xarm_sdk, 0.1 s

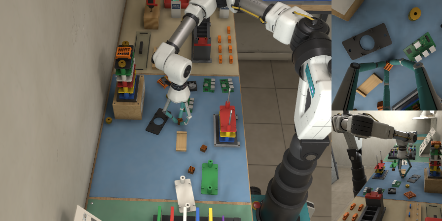R 456 -171 17, 0 0 -100, -97 -25 0, 14, tips 0 -9 198, 14 8 199, -14 7 199. Base. Camera 435 868 1283, 5 -65 -76, -100 -4 -2
arm.set_servo_cartesian([455.9, -170.7, 17.3, 179.7, -0.2, -75.3])
arm.set_gripper_position(70)
arm.move_thumb(0.0, -9.2, 198.0)
arm.move_index(14.2, 7.7, 199.2)
arm.move_middle(-13.5, 7.4, 199.1)
base.move(0.0, 0.0, 0.0)

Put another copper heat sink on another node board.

arm.set_servo_cartesian([454.0, -188.9, 36.2, 179.4, -0.1, -78.9])
arm.set_gripper_position(2)
arm.move_thumb(0.0, -0.5, 194.8)
arm.move_index(-2.5, -0.4, 193.2)
arm.move_middle(3.5, 0.2, 193.1)
base.move(-0.1, 0.1, 0.0)
